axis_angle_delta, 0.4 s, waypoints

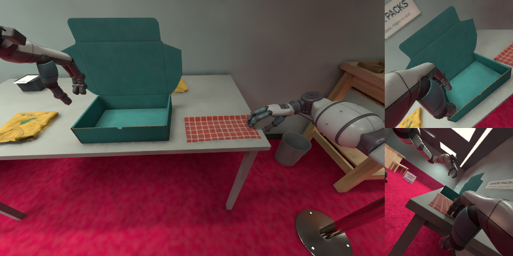R 774 -380 -7, 3 55 -83, 3 83 55, 69, tips 21 15 153, 30 103 154, 6 104 154. L 712 336 248, 1 0 -100, -98 18 -1, 39, tips 21 -28 154, 30 -88 155, 6 -88 154. Base. Head -5 42. Camera 247 -7 489, 74 -7 -67, -9 -100 0

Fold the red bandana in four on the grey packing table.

right position: 0.0 -0.7 0.0; rotation: 0.99 0.13 0.01 2.1; gripper: 6.0; thumb: 0.0 0.4 0.0; index: 0.0 -0.4 0.0; middle: 0.0 -0.3 0.0
left position: 0.0 0.0 0.0; gripper: 3.9; thumb: 0.0 0.0 0.0; index: 0.0 0.0 0.0; middle: 0.0 0.0 0.0
base: 0.0 0.0 0.0
head: -0.1 -0.1
